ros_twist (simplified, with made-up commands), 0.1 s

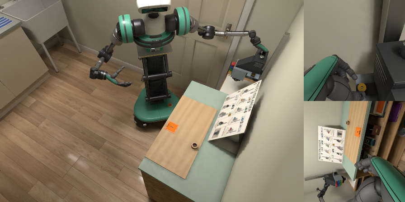R 347 -252 1102, -22 96 16, 71 27 -65, 96, tips 15 -12 123, 21 106 124, 4 106 125, -13 107 122, -28 104 102. L 272 801 956, 45 -17 -87, -42 -91 -4, 19, tips 18 -19 126, 15 -63 126, 6 -43 74, -10 -40 66, -21 -39 60. Base. Camera 1292 -200 2064, -59 7 -81, 17 98 -4

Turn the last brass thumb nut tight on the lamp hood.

right_twist: {linear: {x: 0.000, y: 0.000, z: 0.000}, angular: {x: 0.00, y: 0.00, z: 0.00}}
right_gripper: {position: 0.096}
right_thumb: {thumb_x: 0.000, thumb_y: 0.000, thumb_z: 0.000}
right_index: {index_x: 0.000, index_y: 0.000, index_z: 0.000}
right_middle: {middle_x: 0.000, middle_y: 0.000, middle_z: 0.000}
right_ring: {ring_x: 0.000, ring_y: 0.000, ring_z: 0.000}
right_little: {little_x: 0.000, little_y: 0.000, little_z: 0.000}
left_twist: {linear: {x: 0.004, y: -0.061, z: -0.002}, angular: {x: 0.00, y: 0.00, z: 0.00}}
left_gripper: {position: 0.004}
left_thumb: {thumb_x: -0.009, thumb_y: -0.016, thumb_z: -0.004}
left_index: {index_x: 0.000, index_y: 0.000, index_z: 0.000}
left_middle: {middle_x: 0.000, middle_y: 0.000, middle_z: 0.000}
left_ring: {ring_x: 0.000, ring_y: 0.000, ring_z: 0.000}
left_little: {little_x: 0.000, little_y: 0.000, little_z: 0.000}
cmd_vel: {linear: {x: 0.000, y: 0.000}, angular: {z: 0.00}}
